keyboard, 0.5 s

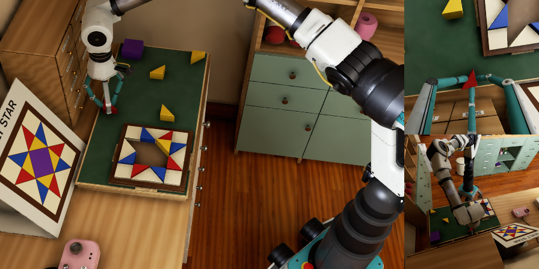R -214 1101 953, 0 100 0, -70 0 -71, 22, tips 0 -17 198, 14 9 199, -16 10 199. Base. Camera 1165, 5 79 61, 100 -6 0

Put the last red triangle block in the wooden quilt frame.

> d18 r19 s26 q36 x15
